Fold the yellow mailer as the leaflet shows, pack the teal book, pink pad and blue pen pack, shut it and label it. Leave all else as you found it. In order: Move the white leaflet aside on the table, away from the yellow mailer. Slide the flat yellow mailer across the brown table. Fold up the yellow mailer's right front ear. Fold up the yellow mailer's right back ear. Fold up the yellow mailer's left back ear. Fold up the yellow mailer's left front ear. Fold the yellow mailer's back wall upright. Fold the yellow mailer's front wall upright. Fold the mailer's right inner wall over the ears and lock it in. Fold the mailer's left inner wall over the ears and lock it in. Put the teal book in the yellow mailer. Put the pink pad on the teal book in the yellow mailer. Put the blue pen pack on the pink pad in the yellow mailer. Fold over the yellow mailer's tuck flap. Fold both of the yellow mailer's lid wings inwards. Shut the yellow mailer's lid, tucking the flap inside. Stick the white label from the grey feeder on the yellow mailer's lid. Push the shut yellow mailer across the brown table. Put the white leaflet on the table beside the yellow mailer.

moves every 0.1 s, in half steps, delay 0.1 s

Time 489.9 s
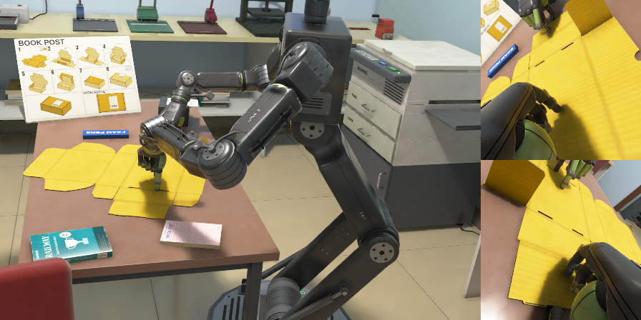C523 R455691708496600492463491407026t515518606i517575608m506543574r490540566l479539559e534641753 L453686628499600501518501402049t515498624i515410625m506457574r490460566l479461559e498632543

R500492492470500511500 Li499493499
R500486492472500509500t502502500 Li499493499
R500478490474500509500 Li500500499
R500472488478500507500t503503499 Lt501498501i500501500
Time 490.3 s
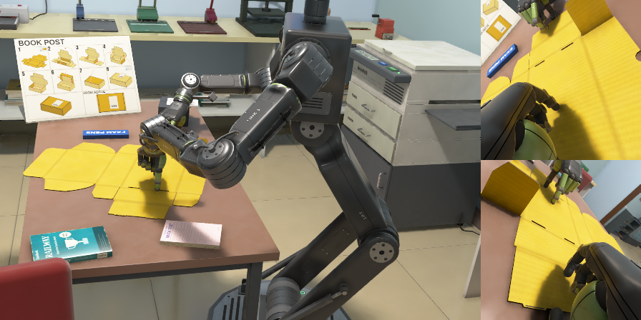C523 R455689707489596475464473411028t515516607i517575608m506543574r490540566l479539559e539643753 L453687629499600500518501402053t515500624i514405625m506457574r490460566l479461559e498632543

R499468482486498505500t503504498
R499466476t503505498 Lt501497501i500502500
R499466468502500498500t503505498 Li501502500
R499468464510502496500t503505498 Lt502495501
